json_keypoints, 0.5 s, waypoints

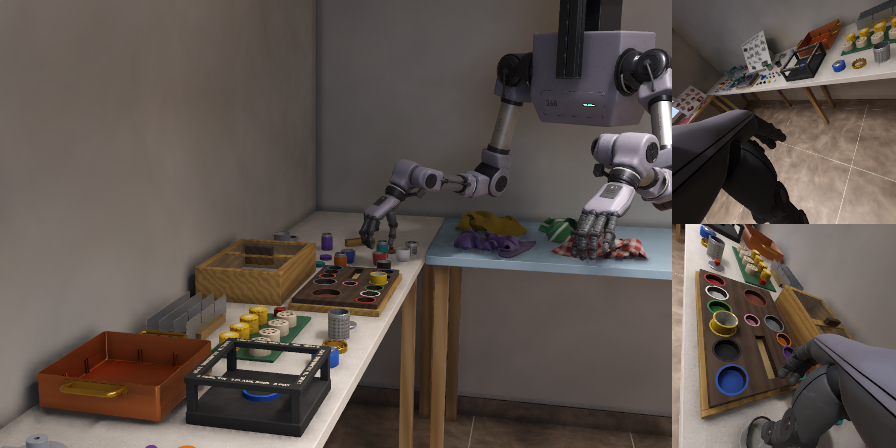R 478 -349 101, 0 1 -100, 99 -16 0, 54, tips 15 12 124, 24 82 125, 5 81 125, -11 40 66, -27 38 59. L 593 425 246, 0 0 -100, -100 0 0, 96, tips 15 12 123, 26 -105 124, 5 -106 125, -16 -106 122, -40 -102 103. Base. Camera 2035 1323 628, -63 -75 -20, -77 64 0
{"right": {"points": [477.8, -349.8, 221.5, 441.7, -342.8, 101.4, 514.9, -354.7, 101.6], "thumb": [15.2, 12.3, 124.4], "index": [23.6, 81.5, 125.5], "middle": [5.0, 81.2, 124.8], "ring": [-11.3, 40.3, 65.9], "little": [-27.1, 37.8, 59.3]}, "left": {"points": [592.7, 425.1, 366.2, 534.7, 425.0, 246.2, 650.7, 425.0, 246.2], "thumb": [15.0, 12.0, 123.1], "index": [25.9, -105.4, 124.4], "middle": [5.0, -106.2, 125.3], "ring": [-16.1, -106.3, 121.7], "little": [-39.7, -102.0, 103.2]}, "base": [0.0, 0.0, 0.000]}

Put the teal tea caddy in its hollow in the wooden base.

{"right": {"points": [340.4, -489.4, 213.7, 311.8, -466.5, 93.6, 369.4, -513.3, 93.8], "thumb": [15.3, 12.2, 124.4], "index": [24.0, 81.7, 125.5], "middle": [5.0, 81.3, 124.8], "ring": [-11.6, 40.7, 65.4], "little": [-27.1, 37.7, 59.4]}, "left": {"points": [592.4, 424.8, 365.9, 534.5, 424.8, 245.9, 650.5, 424.8, 245.9]}, "base": [0.2, 0.1, 0.000]}
